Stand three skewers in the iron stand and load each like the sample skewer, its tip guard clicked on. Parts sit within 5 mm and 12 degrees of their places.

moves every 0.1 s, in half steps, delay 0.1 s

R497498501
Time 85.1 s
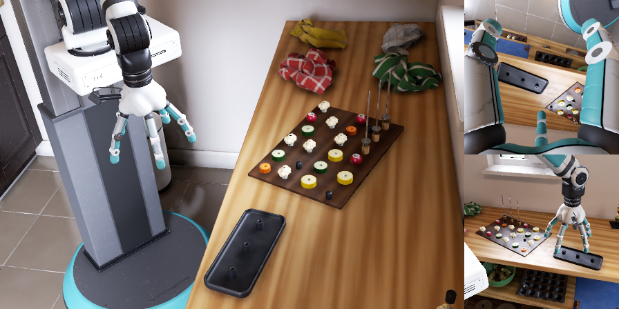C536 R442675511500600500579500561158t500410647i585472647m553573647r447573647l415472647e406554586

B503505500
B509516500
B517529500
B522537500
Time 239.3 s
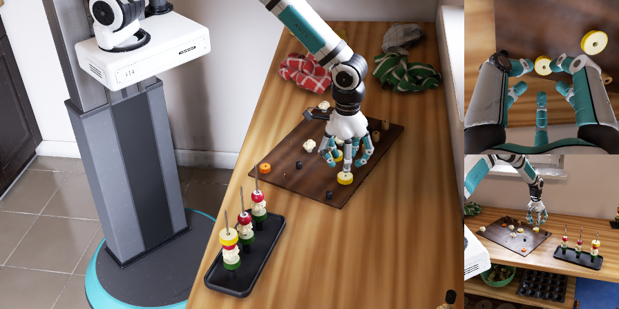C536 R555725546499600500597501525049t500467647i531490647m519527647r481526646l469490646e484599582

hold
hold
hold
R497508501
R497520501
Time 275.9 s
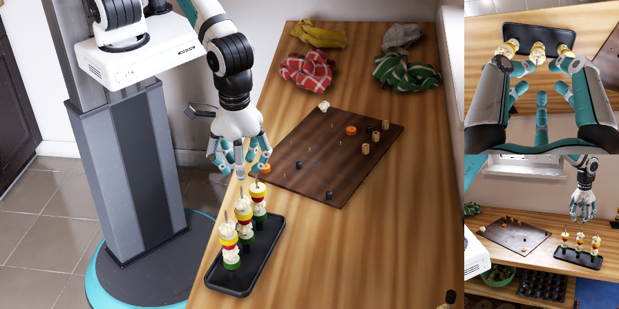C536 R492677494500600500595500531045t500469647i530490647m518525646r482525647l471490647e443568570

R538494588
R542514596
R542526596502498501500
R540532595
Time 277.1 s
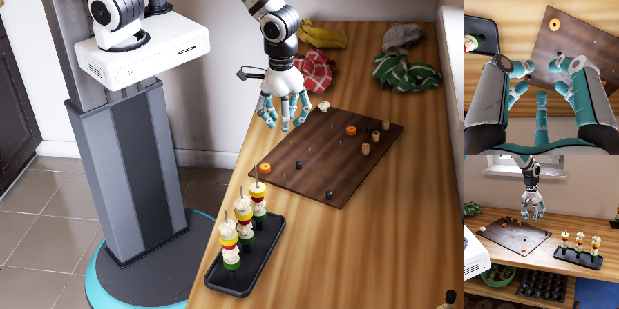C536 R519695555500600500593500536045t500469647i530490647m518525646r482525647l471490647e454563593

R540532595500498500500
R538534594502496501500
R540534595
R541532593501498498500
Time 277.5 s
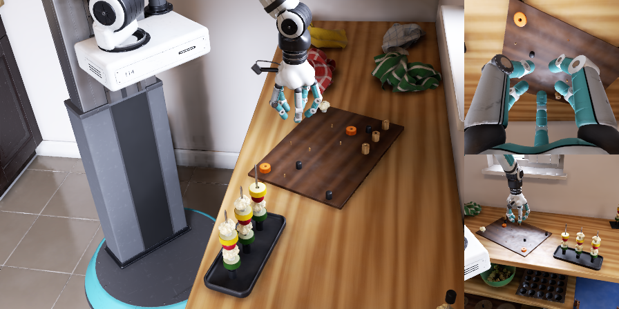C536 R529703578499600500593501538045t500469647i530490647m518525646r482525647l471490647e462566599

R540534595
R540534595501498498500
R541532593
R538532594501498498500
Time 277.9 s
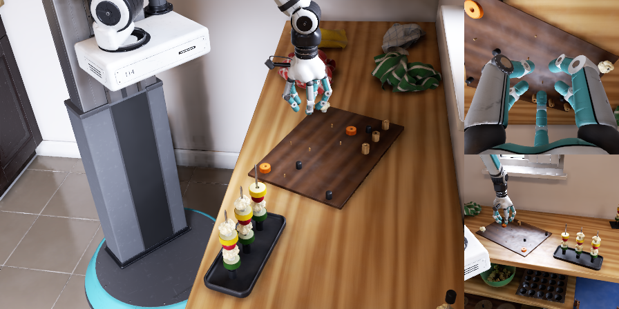C536 R537710596500600500592501538045t500469647i530490647m518525646r482525647l471490647e471571608

R538532594
R540534595503498499500
R541534593
R538532590500498500500
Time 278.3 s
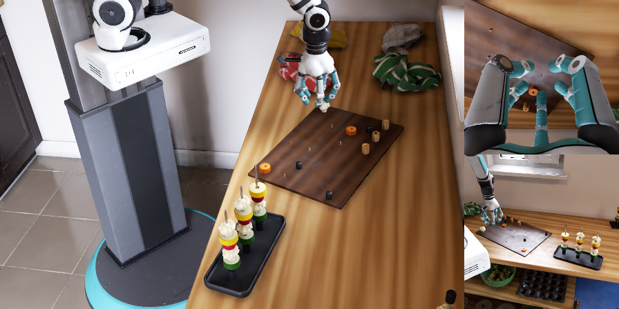C536 R546718617500600500592500540045t500469647i530490647m518525646r482525647l471490647e479578617

R534530582
R526528566501500498500
R514524540
R506516517
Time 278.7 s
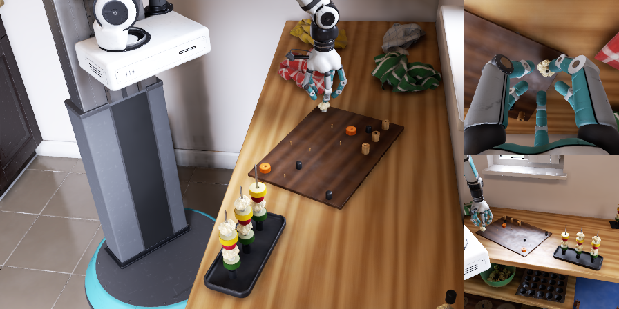C536 R552725631500600499592500540045t500469647i530490647m518525646r482525647l471490647e484585624

R500508504
hold
hold
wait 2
R498504499
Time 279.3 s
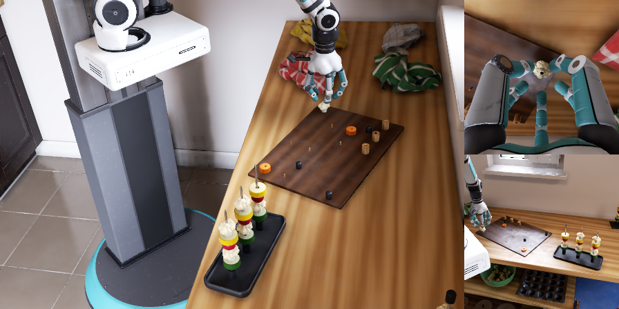C536 R553726632500600500592500540045t500469647i530490647m518525646r482525647l471490647e485586625

R498514499
R496526500
R496534500t500502500i498501500m499499501r502498500l502501500
R497530501t500505500i495502500m498497501r503495500l505502500
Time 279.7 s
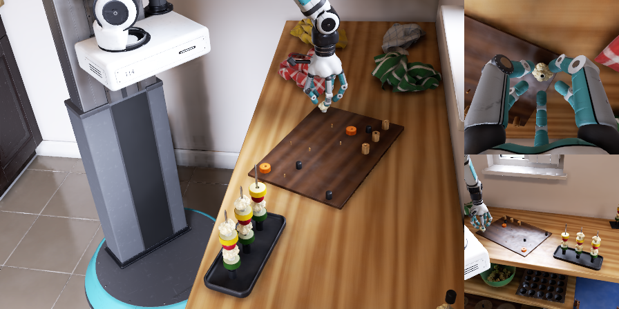C536 R552730632500600500592500540045t500469647i530490647m518525646r482525647l471490647e487590625

R498520499t500505500i495502500m497496500r503495500
R498508499t500505500i494502500m496495500r504495500l505502500
Rt500505500i494502500m496495500r504495500l505502500
Rt500505500i494502500m497495500r504495500l505501500
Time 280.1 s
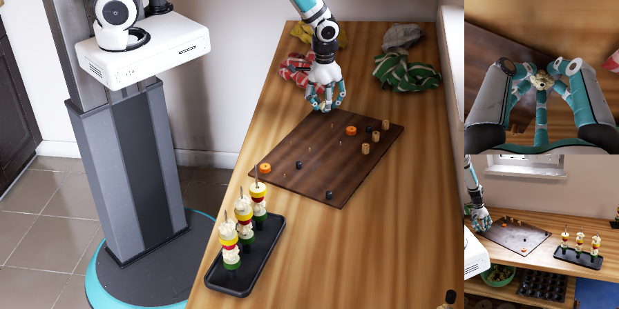C536 R553734632500600500592500540034t500475647i524492647m515521647r485520647l476492647e488592625

Rt500502499i497501499m498498499r502498499l502501499
Rt500504497i493502496m495494496r504494496l507502496
Rt500508495i489504493m493490493r507490493l511504494
R497498501t500509496i487504493m492489493r508489493l513504494
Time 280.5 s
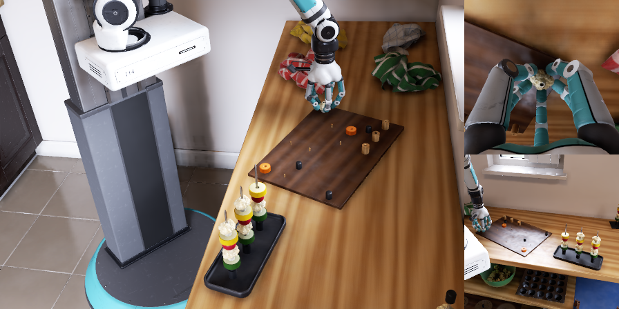C536 R553734632500600500592500540031t500476647i523493647m514520647r486518647l477493647e488592625

Rl512504494
R497490501
R498480499
R496462494t500508496
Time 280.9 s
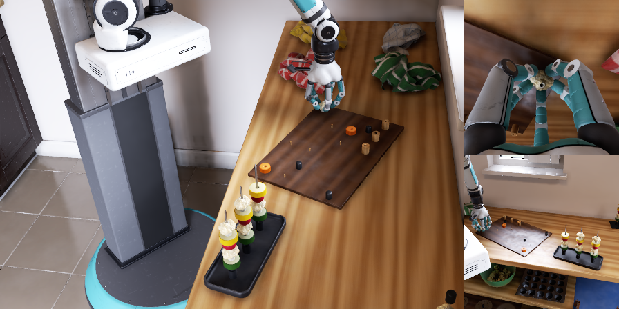C536 R553733632500600500592500540030t500477646i522493646m514519646r486518647l478493646e488591625

R489444485
R480436464
R469442436
R460452416
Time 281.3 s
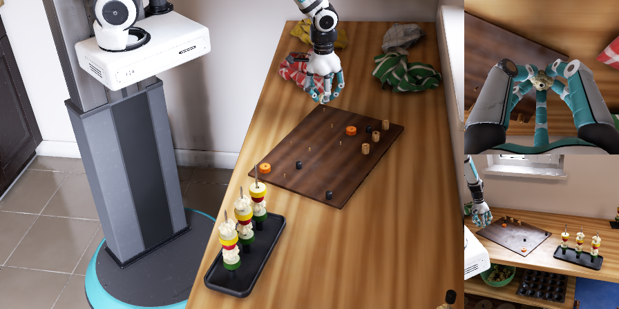C536 R550722626500600500592500540030t500477646i522493646m514519646r487518647l478493646e481581620

R455460407
R456466405
R456468405
R456466405
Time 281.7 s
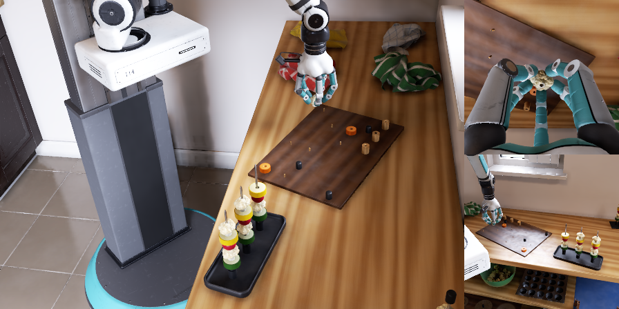C536 R541714606500600500592499540030t500477646i522493646m514519646r487518647l478493646e473573610

R456466405
R454466404
R453466406
R455466407
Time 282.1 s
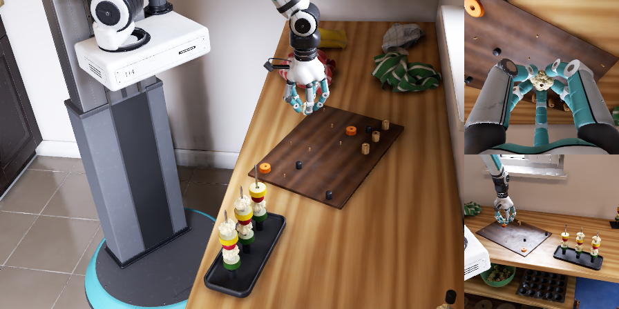C536 R532707585500600500592499540030t500477646i522493646m514519646r487518647l478493646e465567602

R456466405
R456466405i488503495m493491495r508490494l511505495
R455466407
R455466407
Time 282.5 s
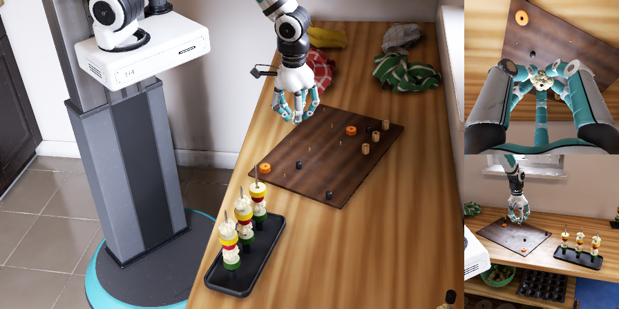C536 R523700564500600501592500540030t500477646i522493646m514519646r487518647l478493646e457564594

R456466405
R454466404
R454466404
R455466407
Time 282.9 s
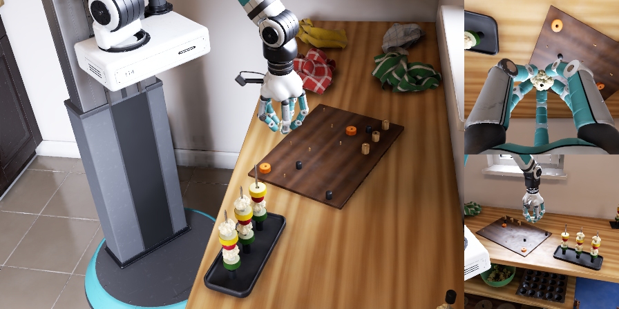C536 R514693543500600500592499540030t500477646i522493647m514519646r487518647l478493646e451563588

R455468407
R455468407
R456466405
R458468410
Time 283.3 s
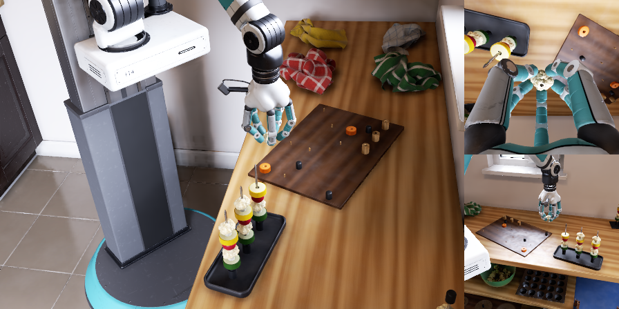C536 R505686523500600500592500540030t500477646i522493647m514519646r487518647l478493646e446564581

R462474423
R471486443
R482500465
R489506483
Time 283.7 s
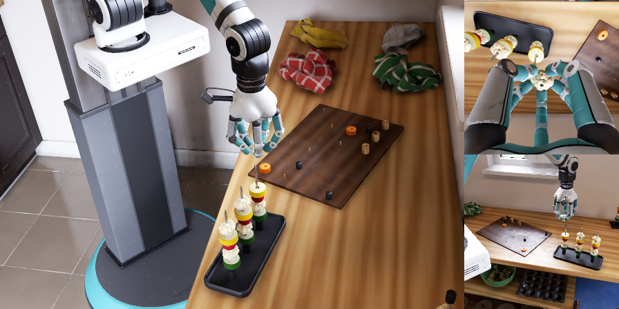C536 R498682508500600500592500540030t500477646i522493647m514519646r487518647l478493646e445566575

R495504496
hold
hold
hold
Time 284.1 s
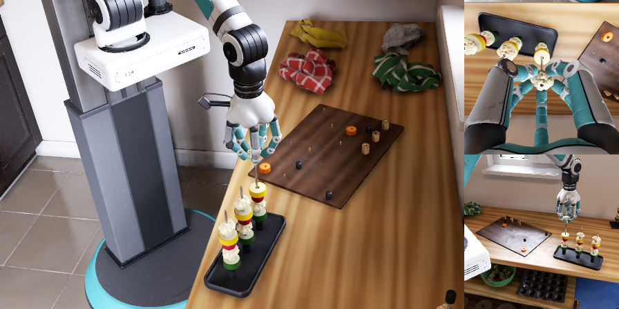C536 R498683506500600500592500540030t500477646i522493647m514519646r487518647l478493646e445566575

R498506499
R500514500t500507497i489502495m494492496r507491495l509504495
R500518500t500506497r507492495
R497522501i490502495m494493496
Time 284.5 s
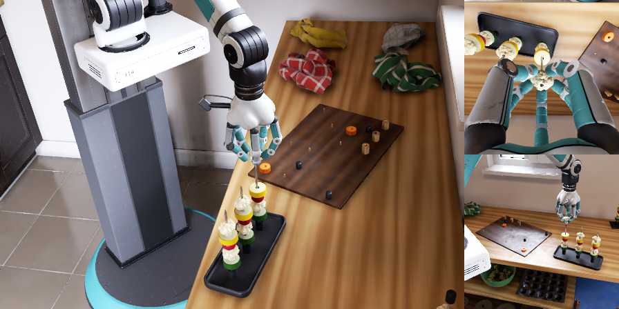C536 R498686506500600500592500540030t500477646i522493647m514519647r487518647l478493646e446567574

R497534501l508503496
R497544501r506492495
R497552501
R497554501
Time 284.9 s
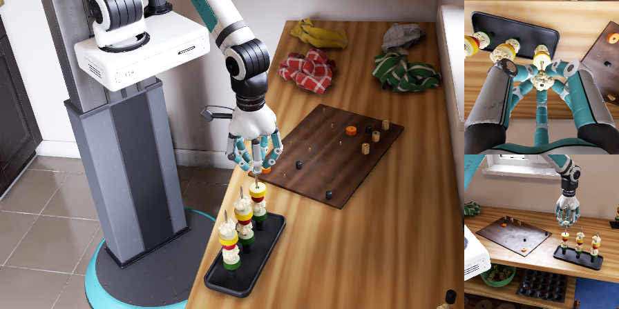C536 R498694506500600500592500540030t500477646i522492647m514519647r487518647l478493646e448571571

R497542501i491502496
R497526501t500504498i493502497m495495497r504494497l506502497
R496512500t500501499i498501499m498498499r502498499l502501499
Rt500499500i501500500m501500500r500501500l499500500
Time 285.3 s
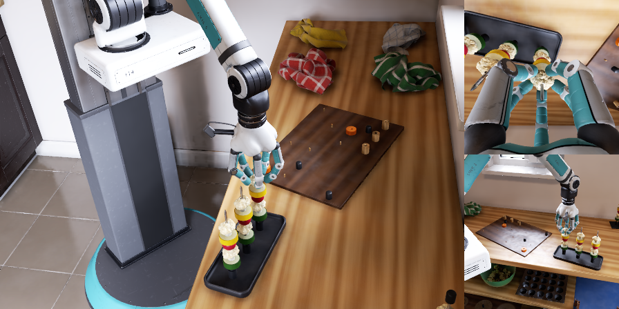C536 R498702506500600500592500540031t500477646i522492647m514519647r487518647l478493646e450574568

Rm501501500r500501500
R497498501t500499500r500501500
Ri501500500m500501500r499501500l499500500
Rt500497500i503499500m501502500r498502500l497499500
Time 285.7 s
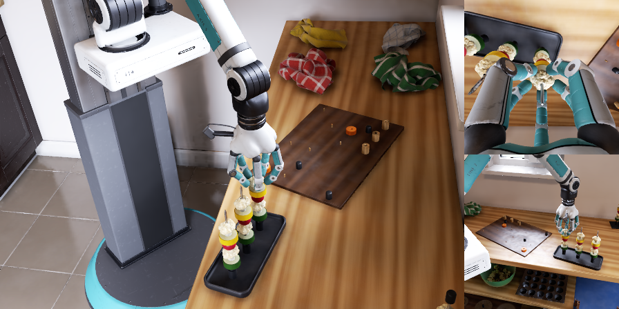C536 R498702506500600500592500540034t500475646i524492647m516520647r486520647l476493647e450574568

Rt500494500i506498499m503505499r496505499l494498499
Rl495498500
Rt500497500m502503500r497504500
R497494501
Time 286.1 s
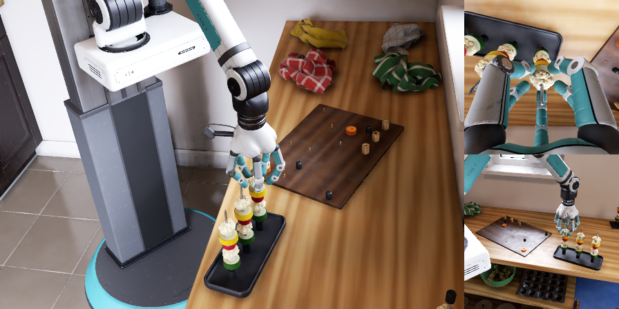C536 R498702506500600500592500540044t500470646i529491646m518524646r483524646l472491646e450574568

R497484501
R497464501t500502500i499500500m499499500r501498500l502501500
R497436501t500505500i495502501m497496500r503495500l505502500
R499416502500502500500t500508500i492503500m495493500r505493500l509503500
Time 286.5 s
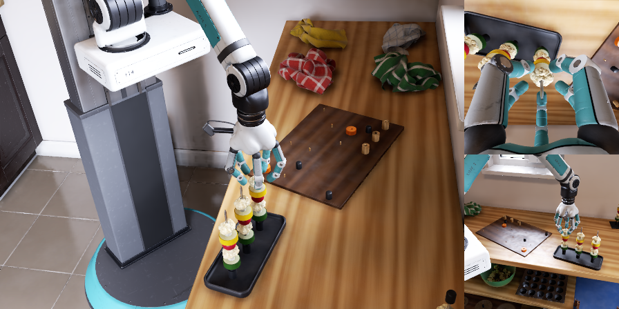C536 R498697506500600500592500540044t500470646i529490646m518525647r482524647l471491647e448570571

R505406509500504500500t500504500i491503500m497496500r503496500l505501500
R515412521502506501500t500504500i495502500m497496500r503496500l505501500
R534438539502506501500t500501500i499500500m499499500r501499500l501500500
R553472557500506500500t500504499i496501498m496495498r504495498l506502498
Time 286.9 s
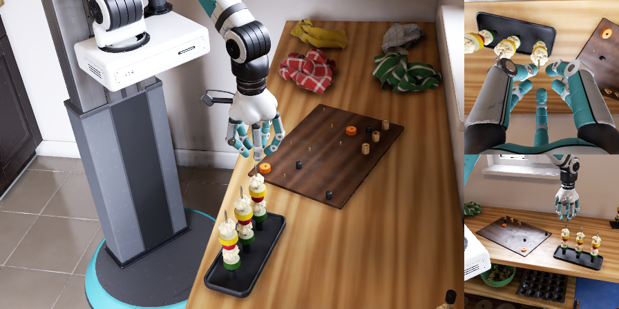C536 R500679509500600500593500537031t500477646i522493647m514519647r486519647l478493647e445564579

R564504572500508500500t500501500i498501500m499498500r501498500l502501500
R568524578500508500500t500501500i498501499m498498499r501498499l502501499
R567538580500508500500t500503499i495502498m497495498r503496498l505502498
R568542578501508498500t500501500i500500501m499500500r500500501l500500501
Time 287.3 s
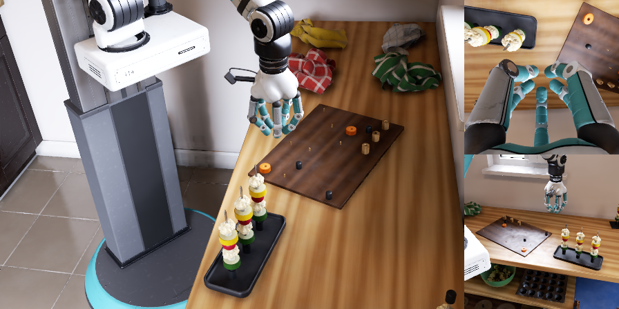C536 R515681525499600500595501532026t500478646i519494646m512517646r488516646l481494646e451565584

R566542578501508498500t500501499i498500499m499498499r501499499l502501499
R566542578501508498500t500498501i503499502m501502502r499502502l497499502
R566542578501508498500t500499501i502499501r499502501l498499501
R566542578501508498500t500500501i502499501r499501501l498499501
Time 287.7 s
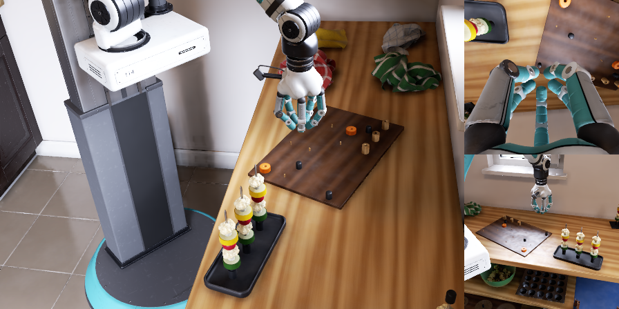C536 R530691542500600500597501526024t500479646i518494646m511516646r488516646l482494646e461569588

R566542578501508498500
R568542578501508498500
R568542578501508498500
R566542578500508500500
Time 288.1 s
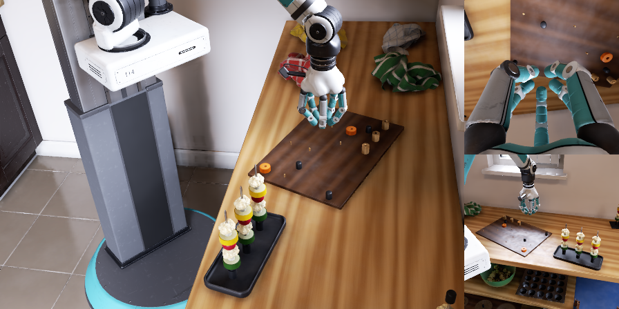C536 R545700559500600500598500520025t500479647i520493646m512517647r488516647l481494647e472576593

R567542576500508500500
R567542576501508498500
R566542578501508498500
R566542578501506498500
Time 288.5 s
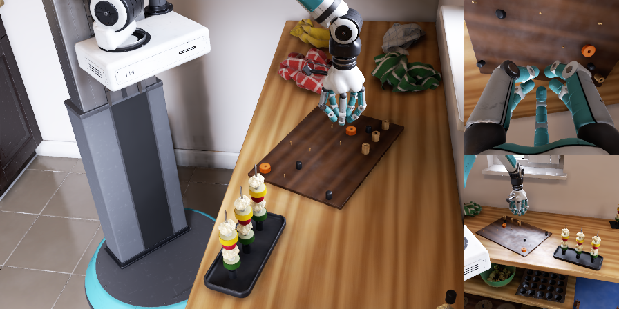C536 R560710576499600500599501514025t500479647i520493646m512517647r488516647l481494647e483587599

R566542578501506498500
R565540575
R559538568501502498500
R548536558
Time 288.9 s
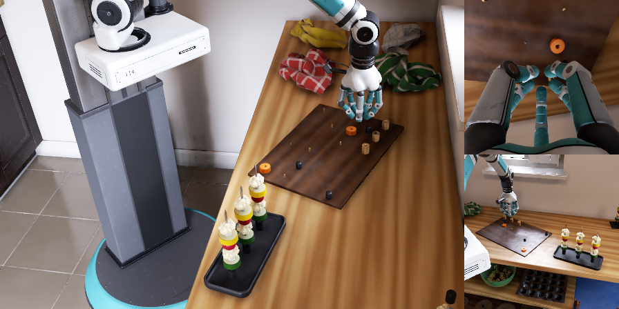C536 R575719593499600500599501510025t500480647i520493646m512517647r488516647l481494647e492600606

R529530535
R513520516
R500508504
hold
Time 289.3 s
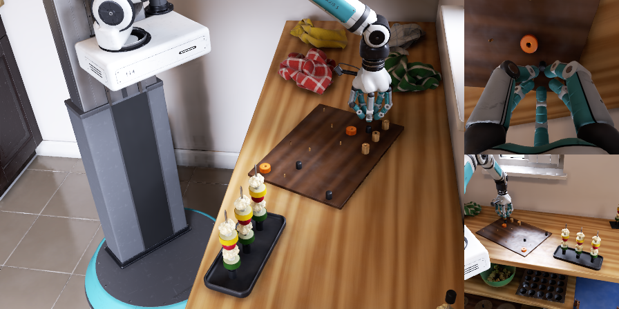C536 R581726599500600500600500510025t500480647i520493646m512517647r488516647l481494647e495607608

R497498501
hold
hold
R496508499
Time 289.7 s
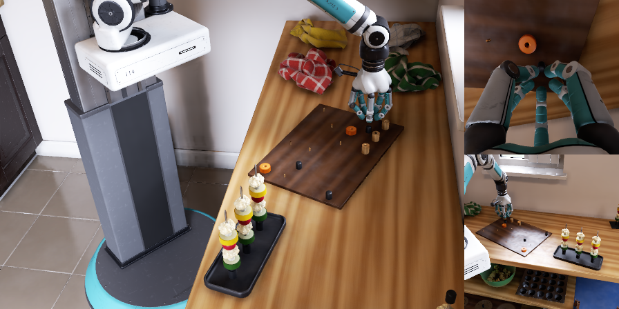C536 R581726600500600500600500510025t500480647i520493646m512517647r488516647l481494647e495607609

R496520499
R496536499
R498546499t500502500i499501500m498498499r501499500l502501500
R496542500t500505500i496502500m496495499r503496500l505502500
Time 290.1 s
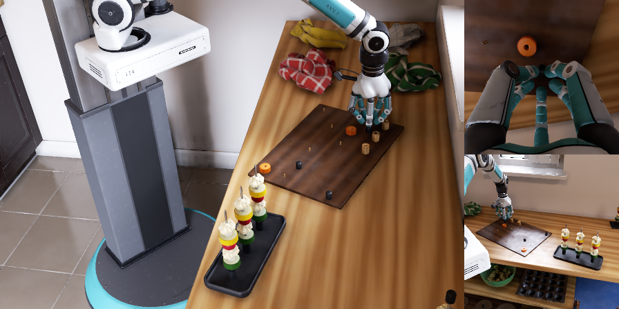C536 R581732599500600500600500510025t500480647i520493646m512517647r488516647l481494647e497612608

R496526500
R497510501t500505500i495501500m497496500r503496500l505502500
Rt500505500i495501500m497496500r504496500l505502500
Rt500503500i495501500m499498500r503496500l505502500
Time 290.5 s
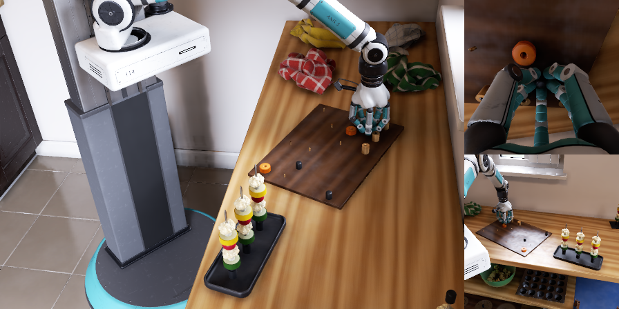C536 R580737599500600500600500510015t500485647i516495647m508512647r491512647l485495647e498615608

Rt500499500i495502500m501500500r504495500l501500500
Rt500504498i495502498m497495497r503495497l506502497
Rt500511494i487504491m491487491r508488491l515504491
R496498500t500518490i479507484m486481485r513482484l522507484
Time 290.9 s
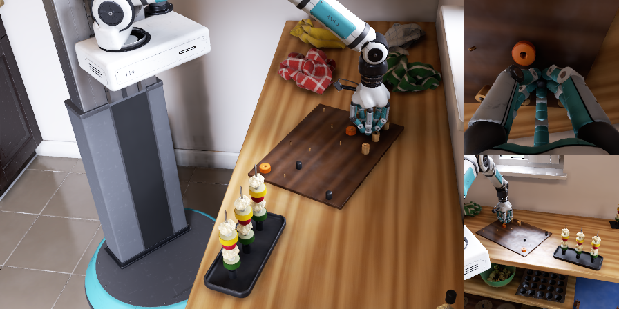C536 R580737599500600500600500510012t500485647i513495648m508512647r492511648l487496648e498615608

R498486499t500518489i477508483m485479484r514480483l524508483
R496470499m486480484
R487456489i477507484l522508484
R475448475
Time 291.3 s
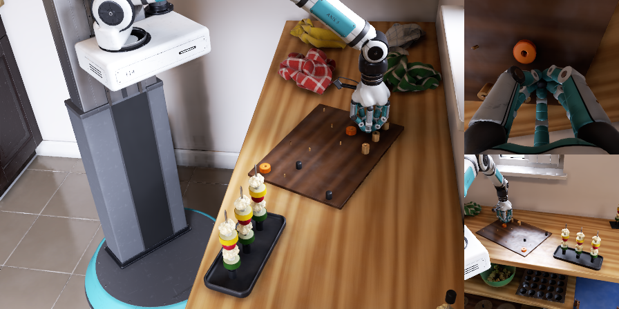C536 R580734599500600500600500510009t500487646i513496646m507511646r493510646l489496646e496610608

R459450452l522509484
R443454432
R434458422
R430458421
